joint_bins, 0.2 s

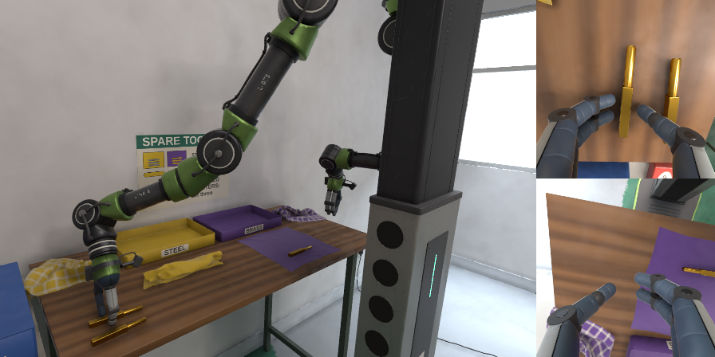R joints -10 -27 116 -40 -86 -93, 304 -250 963, 0 0 -100, -26 97 0, 25, tips 0 -21 145, 12 20 146, -12 20 147. L joints 51 23 44 -31 -93 -48, 313 597 858, -1 0 -100, -100 6 1, 28, tips 0 23 146, 12 -22 146, -12 -22 146. Torso joints 839. Base. Camera -430 777 1344, 73 -66 -21, -66 -75 4

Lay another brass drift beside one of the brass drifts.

128 128 128 128 128 128 50 128 128 128 128 128 128 128 128 128 128 128 128 128 128 128 38 128 124 128 128 132 128 128 131 128 128 128 128 128
